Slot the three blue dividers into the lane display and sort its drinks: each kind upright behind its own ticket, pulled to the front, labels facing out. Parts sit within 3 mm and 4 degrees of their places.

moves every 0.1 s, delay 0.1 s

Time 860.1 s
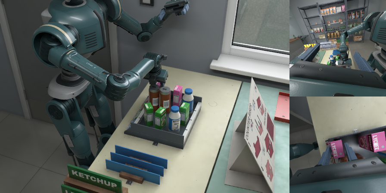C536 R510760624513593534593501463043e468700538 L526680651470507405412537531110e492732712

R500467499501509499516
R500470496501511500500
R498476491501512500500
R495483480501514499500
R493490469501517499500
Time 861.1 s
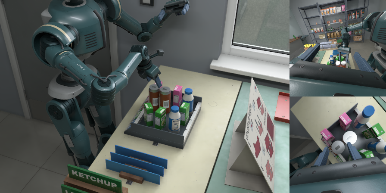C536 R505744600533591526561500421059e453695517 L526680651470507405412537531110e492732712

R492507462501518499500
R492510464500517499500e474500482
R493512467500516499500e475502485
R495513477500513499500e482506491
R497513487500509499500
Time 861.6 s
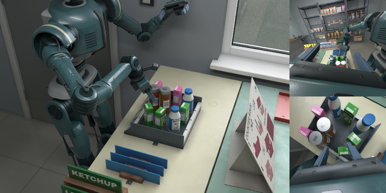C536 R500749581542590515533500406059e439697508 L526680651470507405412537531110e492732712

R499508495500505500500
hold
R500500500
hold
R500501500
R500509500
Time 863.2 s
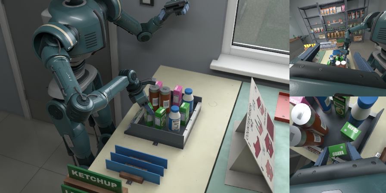C536 R500762579543590512527500404048e437703509 L526680651470507405412537531110e492732712

hold
hold
hold
R500492500500502500500
R500485500500504500500
R501482501500510499500
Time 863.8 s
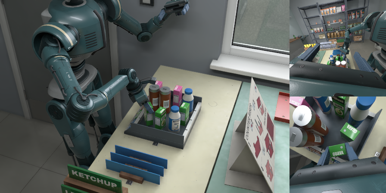C536 R500759579543590511524500403046e438702509 L526680651470507405412537531110e492732712

R500484501500515500500e511497505
R499489505500518500500e516501510
R499494509500519500500e520507516
R498499512500519500500e521511519
R498501512500519500500
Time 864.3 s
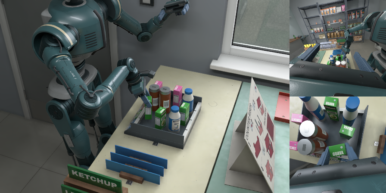C536 R499754582544590497492500400046e446704515 L526680651470507405412537531110e492732712

R499503512500519500500
R499504511500518500500
R499504508500514500500
R499504505500510500500
hold
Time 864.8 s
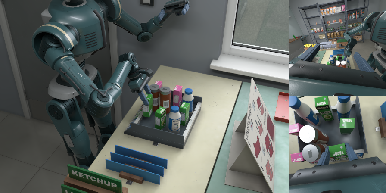C536 R499756587541590484464500407046e453711525 L526680651470507405412537531110e492732712

hold
R500500500500500500500
hold
R499500500
R498505501
R497510501
R497511501
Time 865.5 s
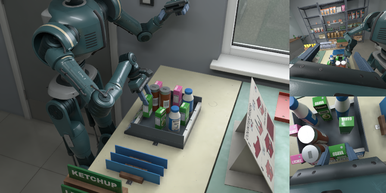C536 R498758588541590483463500407046e453712525 L526680651470507405412537531110e492732712

R498509500
R499507500
R500504500500500500509
hold
hold
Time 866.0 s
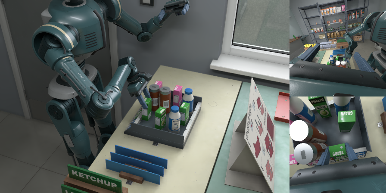C536 R498762588541589483463500407054e452713525 L526680651470507405412537531110e492732712

hold
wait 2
R500492500
R500482500
R500470500500498500500
R501464500500496500492e510475495
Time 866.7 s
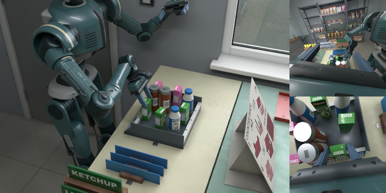C536 R497756588541590483463500407055e454710525 L526680651470507405412537531110e492732712

R506467501500496499500e511474497
R514474503499495499500
R528481506499493499500
R541485508500492499500
R548490509500492499500
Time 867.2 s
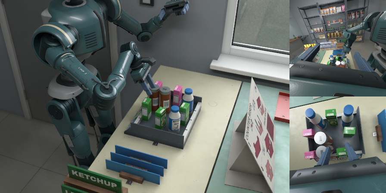C536 R507742590544589487473500404047e460700526 L526680651470507405412537531110e492732712

R549493509500492499500
R550496510500492498500
R550499510500491498500
R549503509500491498500
R545506508500492498500
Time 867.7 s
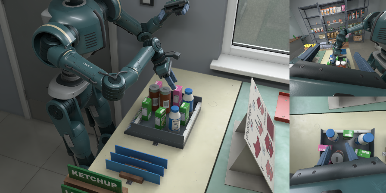C536 R533739595547588494489500401047e468697536 L526680651470507405412537531110e492732712

R533510506500494498500
R519512504500496498500
R508509502500498499500
hold
hold
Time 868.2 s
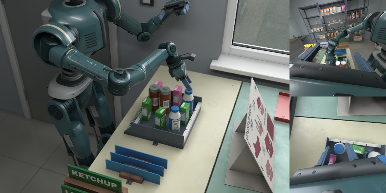C536 R546743597549587498497500400047e470698541 L526680651470507405412537531110e492732712

hold
R499499499500501502500
R499497499500502505500
R499497500501504509500
R498499501501506512500
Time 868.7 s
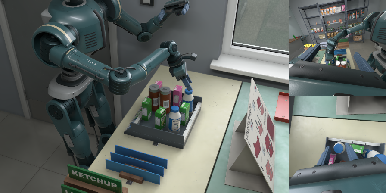C536 R545743597543590497493500400047e472696543 L526680651470507405412537531110e492732712

R497500500501506514500
R498500500502506515500
R499501500502507515500
R499502500502506515500
R499502500503506514500
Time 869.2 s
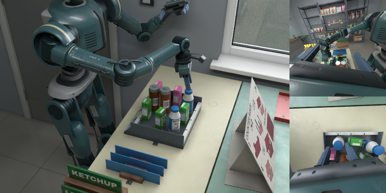C536 R544743597516599497482500402047e476693553 L526680651470507405412537531110e492732712

R500501500503506513500
R500501500502505510500
R500500500501503506500
R500500500501501503500
hold
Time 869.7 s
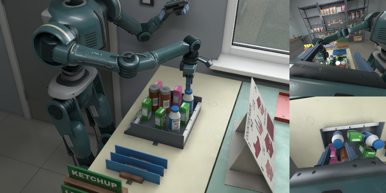C536 R544743597499600500474500403047e478691562 L526680651470507405412537531110e492732712

hold
hold
R500508500
R499517500
R499520500
R500518500
